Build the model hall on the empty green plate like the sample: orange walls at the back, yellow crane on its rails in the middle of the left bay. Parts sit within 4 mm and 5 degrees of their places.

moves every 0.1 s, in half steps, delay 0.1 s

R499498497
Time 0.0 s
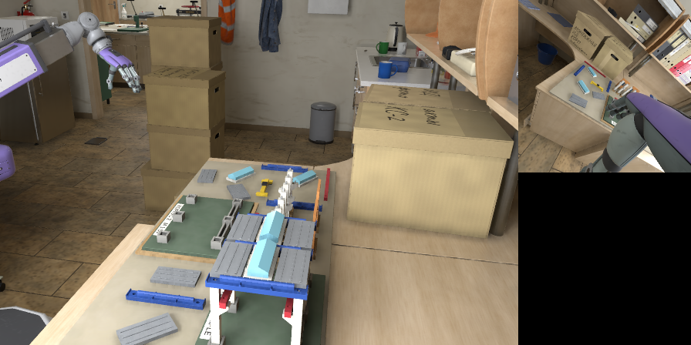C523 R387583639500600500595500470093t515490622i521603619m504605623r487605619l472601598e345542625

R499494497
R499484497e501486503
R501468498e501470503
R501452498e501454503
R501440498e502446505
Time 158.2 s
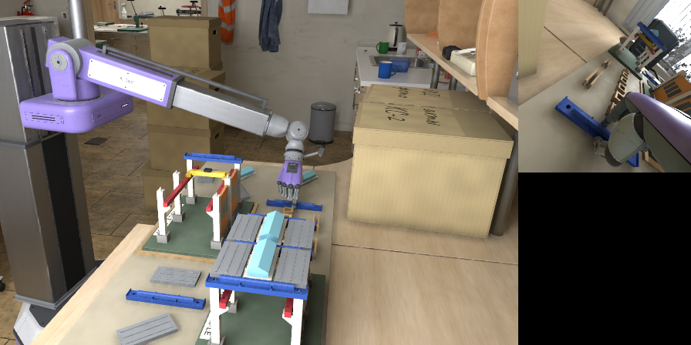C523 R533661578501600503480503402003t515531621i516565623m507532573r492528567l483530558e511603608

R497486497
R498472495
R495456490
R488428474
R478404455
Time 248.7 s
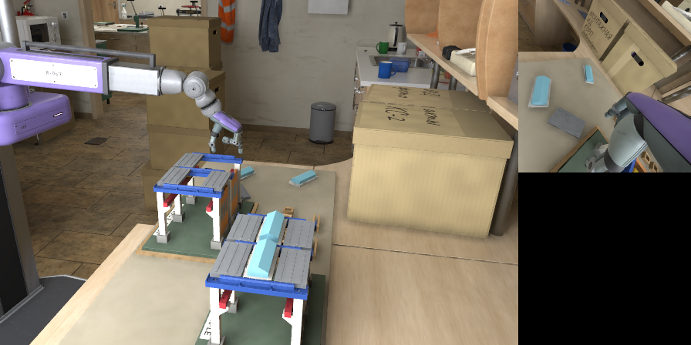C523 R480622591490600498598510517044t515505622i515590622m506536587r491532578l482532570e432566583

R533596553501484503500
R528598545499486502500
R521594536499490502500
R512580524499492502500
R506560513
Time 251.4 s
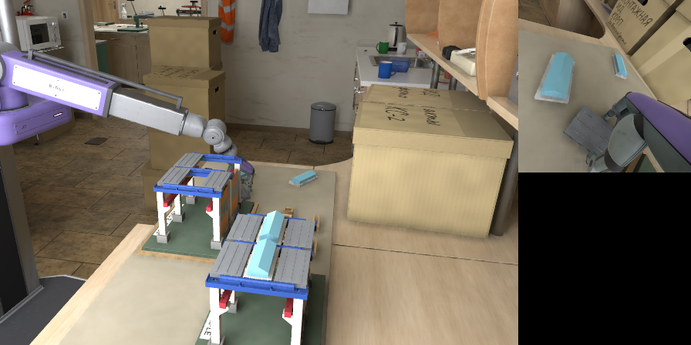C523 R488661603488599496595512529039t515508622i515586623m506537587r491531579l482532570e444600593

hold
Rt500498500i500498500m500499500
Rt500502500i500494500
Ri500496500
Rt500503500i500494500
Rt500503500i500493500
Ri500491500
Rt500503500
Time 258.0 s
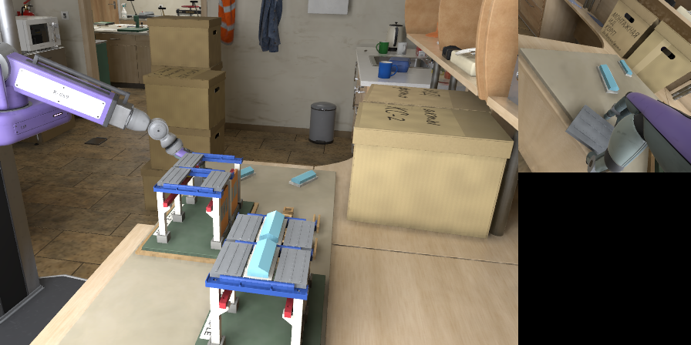C523 R447662622502600501599498510037t515509622i516584623m507537586r492531578l482532570e396601610

Rt500507499i500491500m500499497r500499497l501500498
Rt501515499i501482500m500498496r500499496l502499496
Rt501516498i501483499m500498496r500499496
Rt501516498i501483499m500498496r500499496l502499496
Rm500498496r500499496l501499496
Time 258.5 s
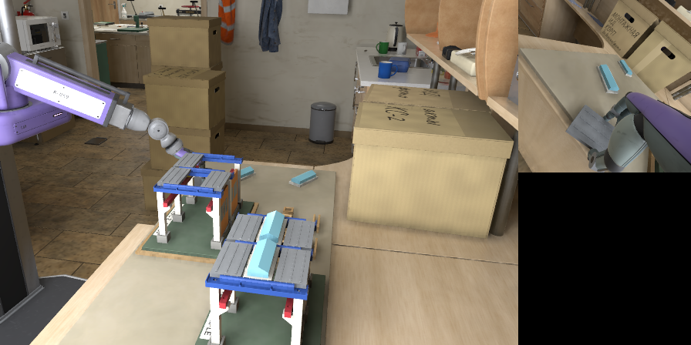C523 R447662622502600501599498510030t515512622i515579623m507534583r492530575l483531566e396601610

Rm500499496r500499496
Rm500499496r500499496l501500496
Rm500499496r500499496l501500497
Rm500499496r500499496l501500497
Rm500499496r500499496l500500498
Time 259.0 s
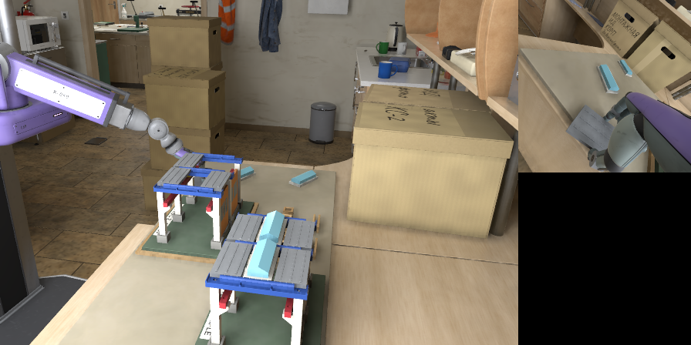C523 R447662622502600501599498510028t515513622i515579623m507532575r492529569l484530559e396601610

R501502498
Rm500500497r500500496l500501499
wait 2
R501500498m500501498r500501498l501500500
R499498497
R499494497
R499488497
R501472498
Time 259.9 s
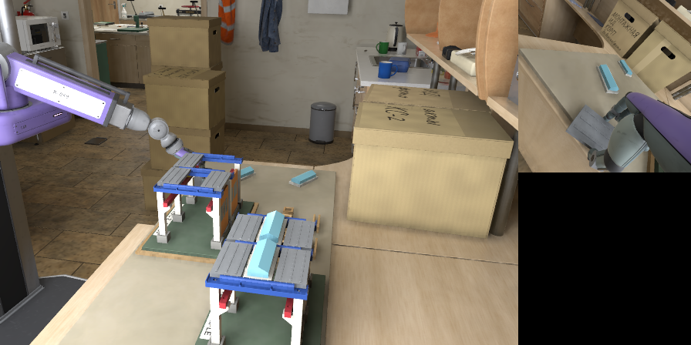C523 R447661622502600500599498510028t515513622i515579623m507533570r492529565l483531556e397601610

R501454496
R506422489
R513396482498502499500
R525382469498504499500
R535384458500506500500
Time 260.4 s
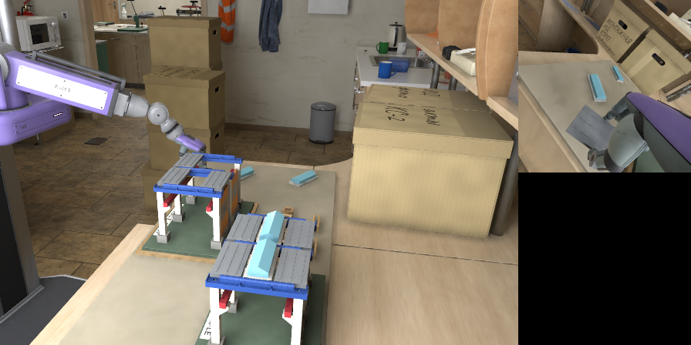C523 R449645620502600500600498510028t515513622i515579623m507533570r492529565l483531556e397590609

R545390444500508500500
R549398433500510500500
R552410426501510498500
R552416419501512498500
R553424411500512500500
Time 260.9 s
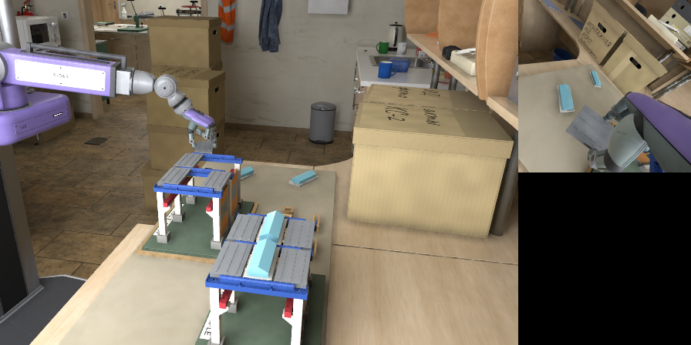C523 R460621605502600500600498503028t515513622i515579623m507533570r492529565l483531556e405570600

R553430407498512499500
R552440398498512499500
R549448393499514497500
R547460387500514500500
R544472384500514500500
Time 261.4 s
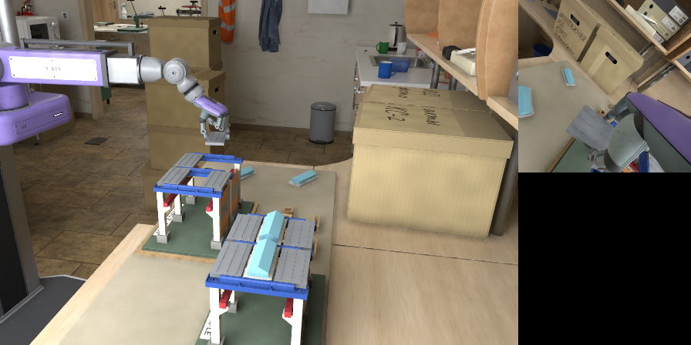C523 R473606582502600500600498492028t515513622i515579623m507533570r492529565l483531556e417558584

R538492384498512499500
R531512390499512497500
R521532416
R512544445498506499500
R504542474
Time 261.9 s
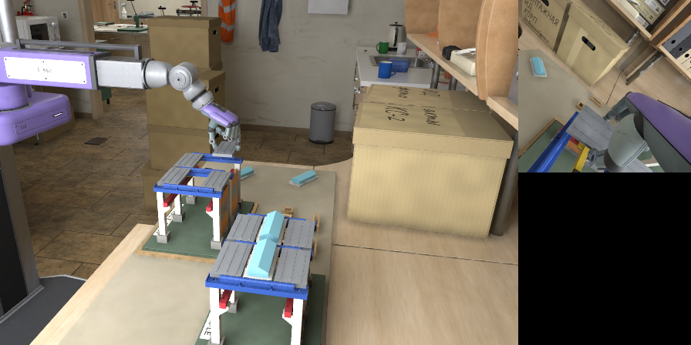C523 R481608558502600500599498484028t515513622i515579623m507533570r492529565l483531556e427557565

R501530492
R498516499
hold
Rt500516497r499500498
hold
hold
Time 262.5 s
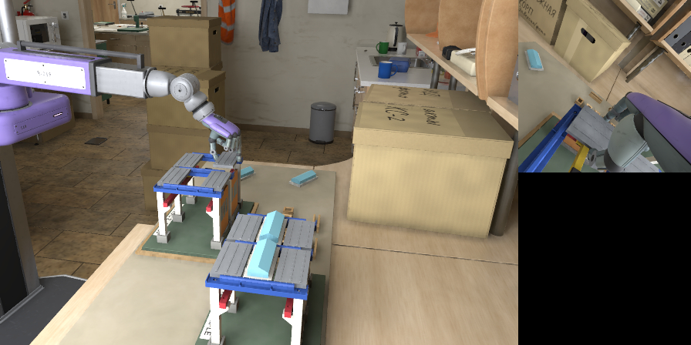C523 R482614556502600499598498482028t515513622i515579623m507533570r492529564l483531556e428563563

hold
hold
R496494500
hold
hold
R498498499
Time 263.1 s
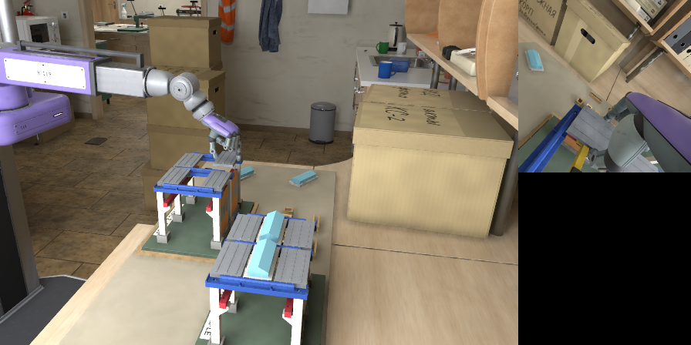C523 R481614556502600499598498482028t514513622i515579623m507533570r492529564l483531556e428563563

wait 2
R498500499502500501500
R498504499
R497508497504502501500
R497510497
R498510499
R498512499
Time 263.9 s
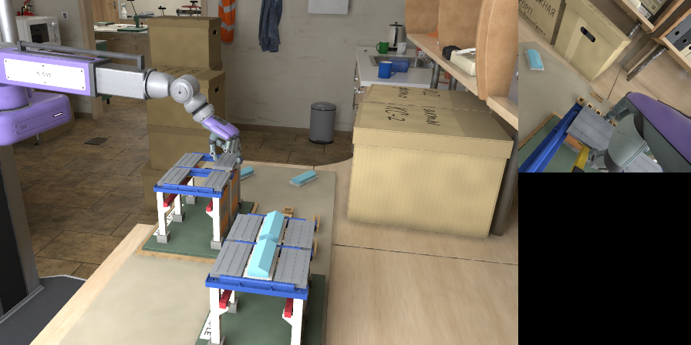C523 R481616556501600501598499482028t514513622i515579623m507533570r492529564l483531556e428564562

R498512499
R496508499
hold
hold
R498498499
hold
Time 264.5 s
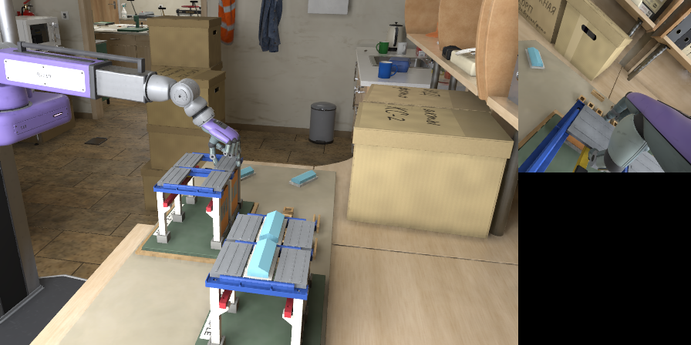C523 R481618556501600501598499482028t514513622i515579623m507533570r492529564l483531556e428566562

Rt500511498i501488499r500500499
Rt500503500i500497500l500500501
Rt500499500i500501500r499500500l499500500
Rr499500500l501500500
Rt500499500r500500499l501500500
Rt500499500i501500500r501500500l501500500
Rt500496500i500503500
Rt501492499i500507499m500501506r500500503l500500505
Rt501494500i500508499m500502509r499501506
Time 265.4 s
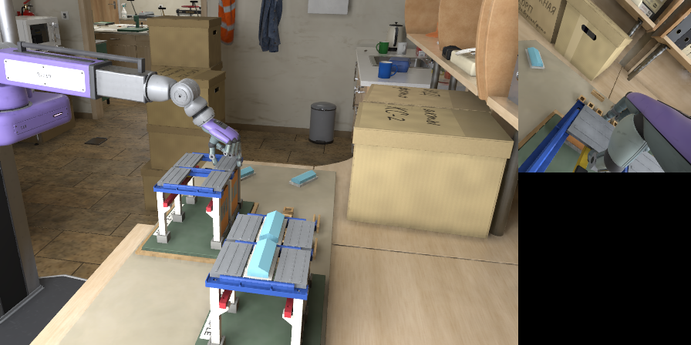C523 R481618556501600501598499482032t514510622i515582623m507533570r492529565l483531556e428566562

Rm500502509l500501510
Ri500502500m500502508l500501506
Rm499502507r500502505l500500506
R498494499t500501500m499501506r500502504l500500505
R499474502m500501504r500501503
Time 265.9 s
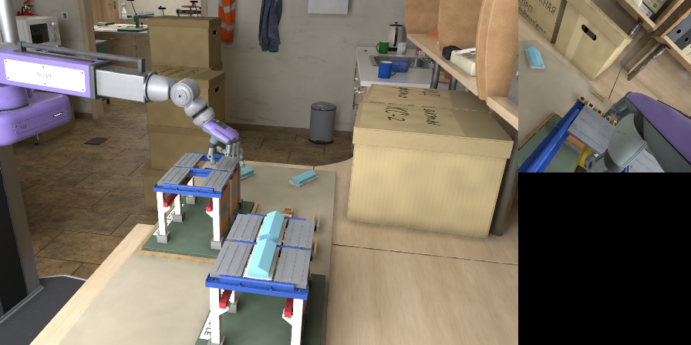C523 R481618556501600501598499482043t515504622i515590622m507535582r492530573l482531565e428566562

R505456510500502500500t500502500i500498501m500501503r500500503l500502504
R514452531500506500500t500505500i500495501
R524462554500510500500t500508500
R534484584501516498500t500505500i500495501
R538504602499520497500t500501500i500495500
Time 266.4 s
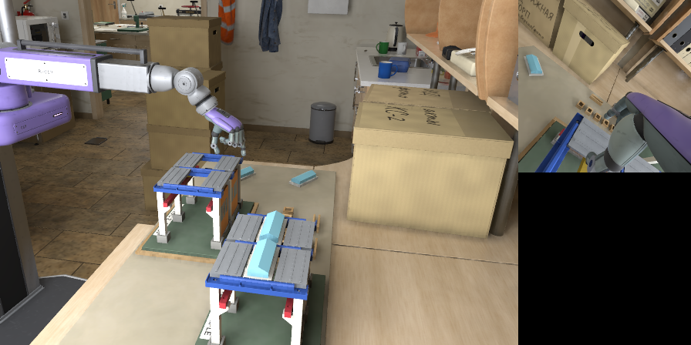C523 R484610561501600501598499478038t515509622i515586623m506537587r492531578l482532570e431560568

R536522614498522499500t500499500
R529532616500522500500t500500499
R521540613500522500500t500502500
R515546613500520500500t500501500i500499500
R509548612501520498500t500504500i500494500m500499498r500500498l500500499
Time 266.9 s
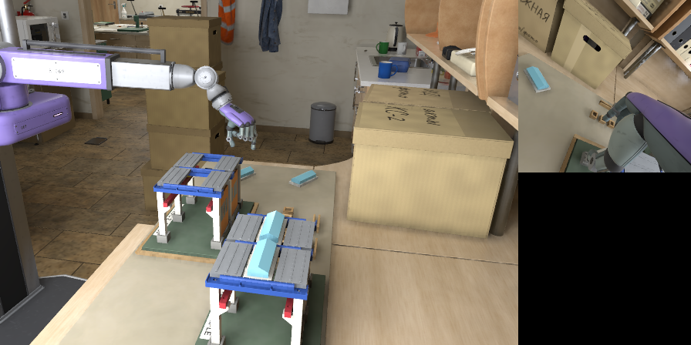C523 R492615587502600500592498461033t515511622i516581623m506537587r492531578l482532570e439564594

R501552610501520498500t500502500i499500500m500499500r499500500l500500501
R495554607500518500500
R490558605500518500500m500500501r500500501
R486562604500518500500
R483566601500518500500i500501500
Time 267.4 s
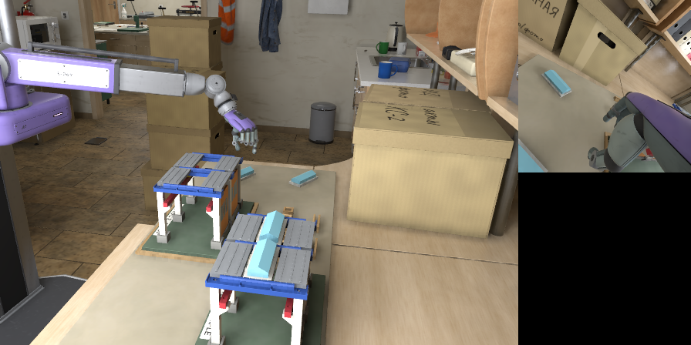C523 R493628614502600499585498447029t515514622i515580623m506536587r491531578l481532570e442575620

R479570595500516500500
R477572588500514500500
R480566565500510500500
R486554542502506501500
R491540518502504501500
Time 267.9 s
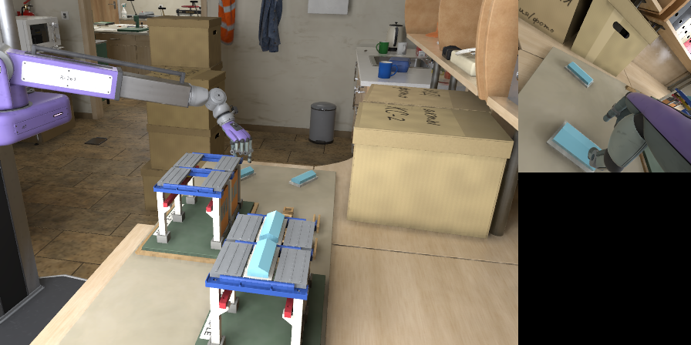C523 R489645635502600498577497437030t515514622i515581623m506536587r492531579l482532571e441590642

R497524507
R497512501
hold
hold
hold
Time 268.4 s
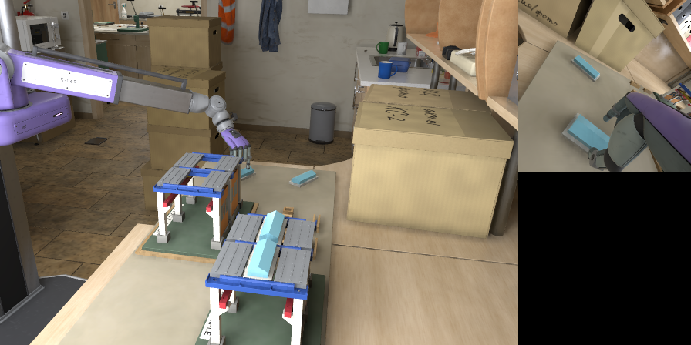C523 R488652638502600499576498435030t515514622i515581623m506536587r492531579l482532571e440596645

hold
R499500497
R500516496
R500534496t500502500i500497500
R500538496t500501500r500500499
R499530497t500506499i500492500m500500498r500500498l501500499
R498516499t499500500i500499500m500501500r500500499l501500500
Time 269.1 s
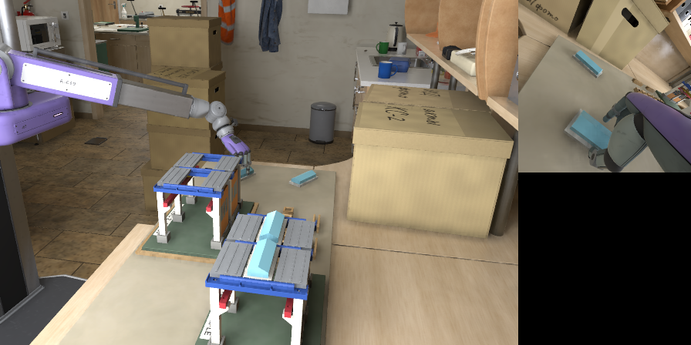C523 R488658638502600499576498435027t515515622i515578623m506536587r492531578l482532571e441600645

Rt500499500i500499500
Rt500504500i500495500m500500499r500500499l500500499
Rt500499500i500499500m500500501r499500500l500500501
Rt500503500i500496500
Rt500504500i500495500m500500501
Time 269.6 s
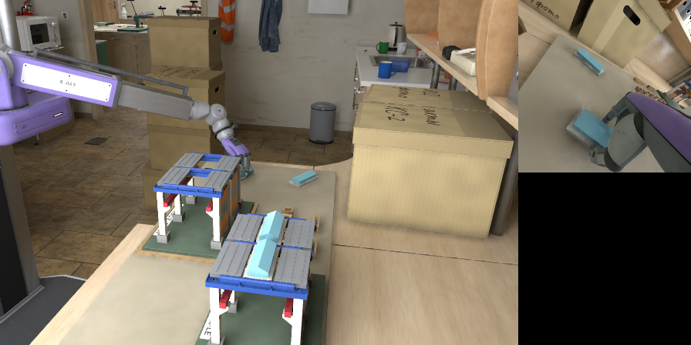C523 R488659638502600499576498436023t515518622i515574623m506536586r491531578l482532570e441602645

Rt500504500i500495500
Rt500504500i499500500
Rt500501500i500499500
Rt501506499i501490499m500499499r501500498l501500499
Rt501511497i502483497m500498496r501499496l502500497
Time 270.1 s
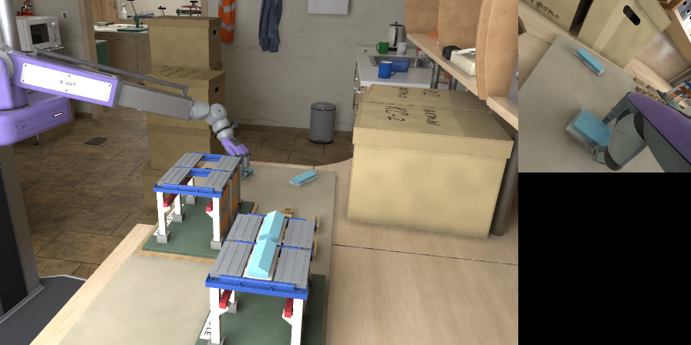C523 R488659638502600499576498435019t515521622i515572623m506536587r491531578l481532571e441602645

Rt501516496i503480496l502499496
Rm500498496r500499496l502499496
Rt501519496m500498496r500499496l502499496
Rm500498496r500499496l501499496
Rt501518496m500499496r500499496l501499496
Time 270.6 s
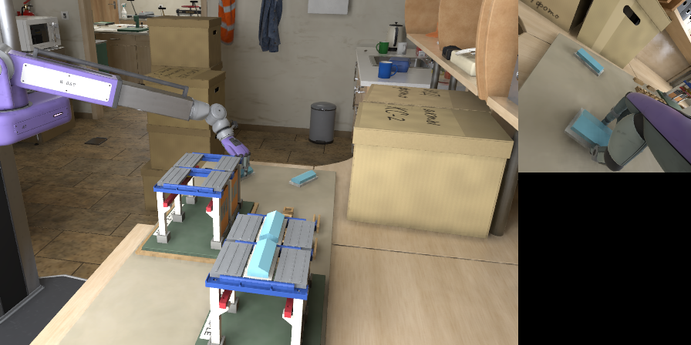C523 R488659638502600499576498435016t515520622i516568623m506534581r492530573l483530565e441602645

Rm500499496r500499496l501500496
Rm500499496r500499496
R499496497m500499496r500499496l501500498
R499492497m500499496r500499496l500500498
R499488497
R499480497m500500497r500500496l500501499
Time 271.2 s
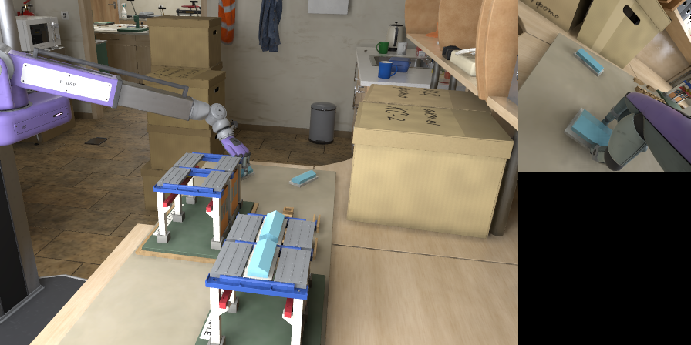C523 R488659638502600499576498435015t515520622i516568623m507532575r492528568l484530559e441602644

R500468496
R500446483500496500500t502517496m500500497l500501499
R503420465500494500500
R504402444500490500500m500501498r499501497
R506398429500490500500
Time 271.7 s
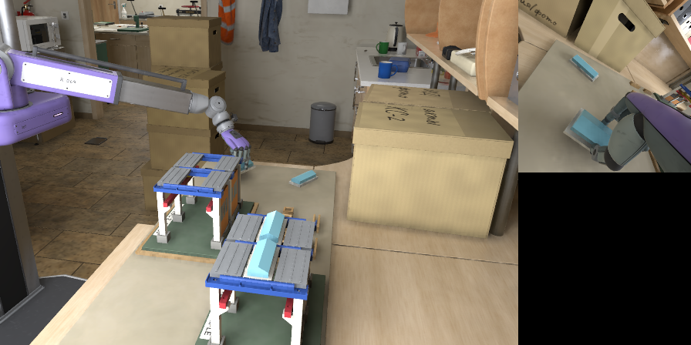C523 R488649635502600499578498437015t515520622i516568623m507532571r492528565l483531557e440594641

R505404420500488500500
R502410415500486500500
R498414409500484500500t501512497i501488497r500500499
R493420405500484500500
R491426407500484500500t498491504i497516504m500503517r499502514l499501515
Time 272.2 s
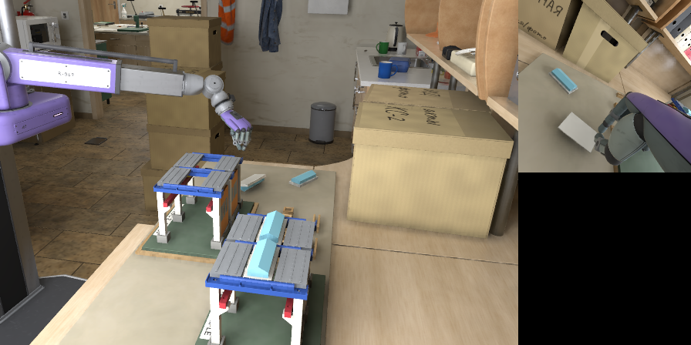C523 R489627616501600499584498446000t517536618i518551619m507533570r492529564l483531556e439574623

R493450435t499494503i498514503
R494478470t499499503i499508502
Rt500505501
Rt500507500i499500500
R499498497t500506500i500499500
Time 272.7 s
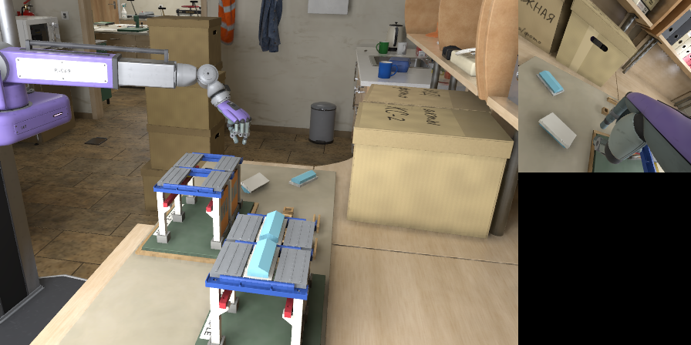C523 R488617604501600499588498452000t515534622i516562622m507536587r491531578l481532570e436566610

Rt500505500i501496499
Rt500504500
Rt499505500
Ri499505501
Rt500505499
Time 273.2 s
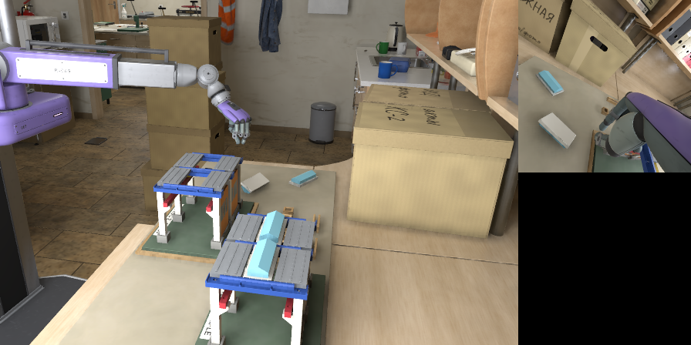C523 R488617604501600499588498452000t516539623i517558621m507536588r491531578l481532570e437566610

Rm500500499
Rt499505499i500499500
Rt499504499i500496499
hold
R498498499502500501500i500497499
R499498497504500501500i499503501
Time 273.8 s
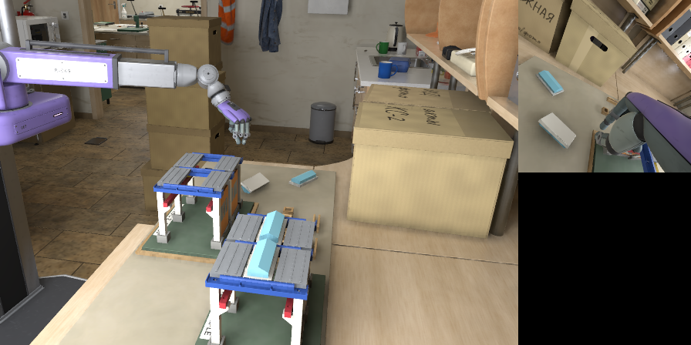C523 R488618604501600499588498452000t516541623i516560622m506538587r491531578l481532570e437566610

R500506496507504503500i499505501
R504526491514508508500
R509550488523510513500t499491499i500501500
R514568486530512516500t499488499i499503500
R518574487532514517500t499486499i499506500
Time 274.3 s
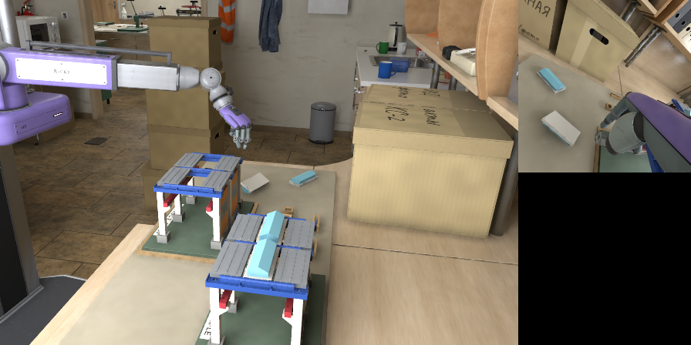C523 R489622603497600508585507448000t516539623i516564622m506537587r491531578l481532570e440568607

R518576487534514517500t500487500i499510501
R519574488537512516500t500488500i500511501
R521574489537512514500t500488500i500511500
R521566489534510513500t500488500i500511500
R518556492528508511500t500490500i500509500
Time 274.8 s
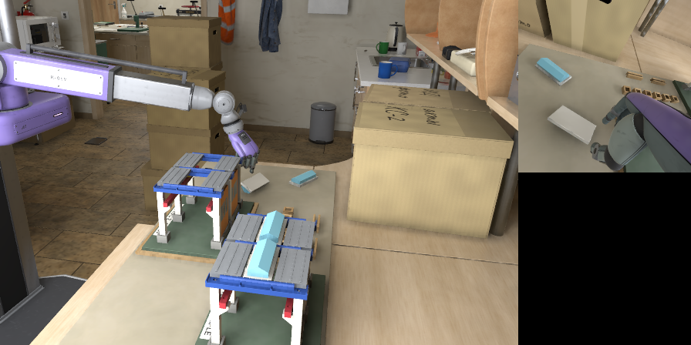C523 R494641601486592537577533446022t515520622i515576623m507537587r491531578l481532570e452582595

R514540492521506506500
R508528495514504503500
R504518495508502501500
hold
hold
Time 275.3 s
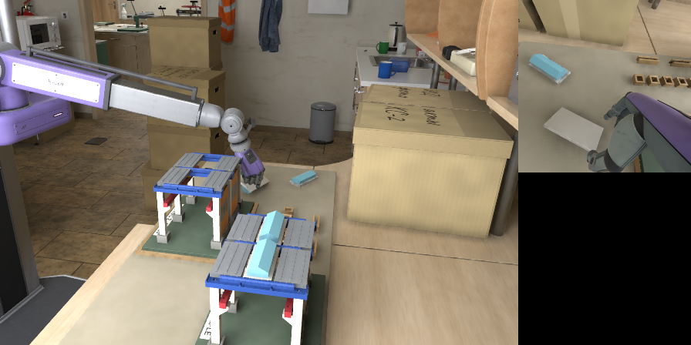C523 R497651601483584552572546449036t515510622i515585623m507537587r491531578l481532570e458591587

hold
R495508507
R493520512
R492528516
R492526514
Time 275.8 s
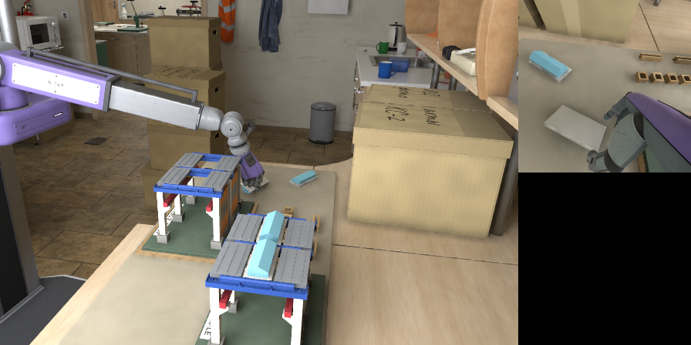C523 R497654602483584552572547449036t515510622i515585623m507537587r491531578l481532570e458593588

R493520512
R494514511
R495506507
hold
hold
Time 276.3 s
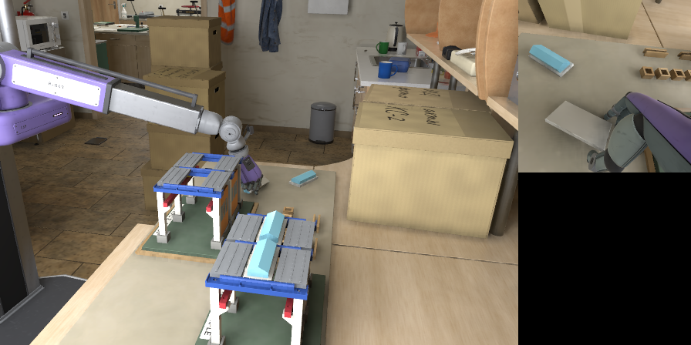C523 R496657604483584552572546449036t515510622i515585623m507537587r491531578l481532570e457597590

R497502501t500502500i500498500
Rt500506500i500495500
Rt500505500
Ri500492500
Ri500492500
Ri500493500
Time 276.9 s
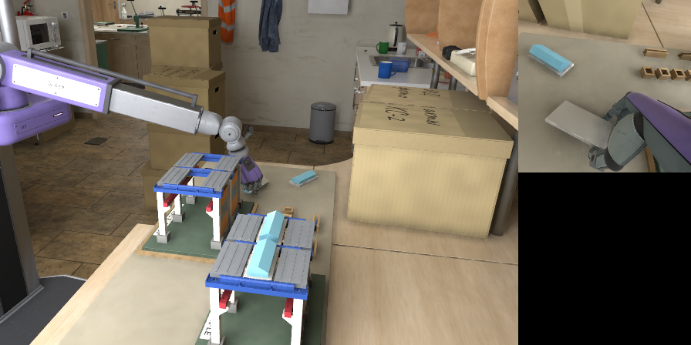C523 R496658605483584552572546449029t515515622i515581623m507537587r491531578l481532570e457597591

Rt500498500i500499500
Rt501505499i501494500m500499499r500500498l501500499
Rt501512498i501488499m500498496r501499496l502500497
Rt502517497i502483498l502499496
Rt501515497m500498496r500499496l502500496
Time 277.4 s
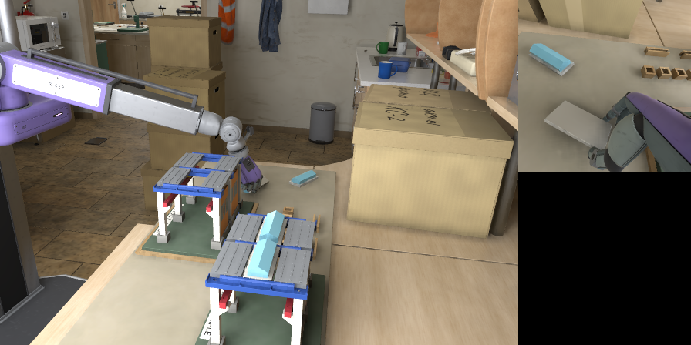C523 R496658605483584552572547449026t515515622i515576623m507536585r491531577l482532569e457598591

Rt501517497i502482498m500498496r500499496l502499496
Rm500498496r500499496l501500496
Rm500499496r500499496l501499496
Rm500499496r500499496l501499496
Rm500499496r500499496l501500496
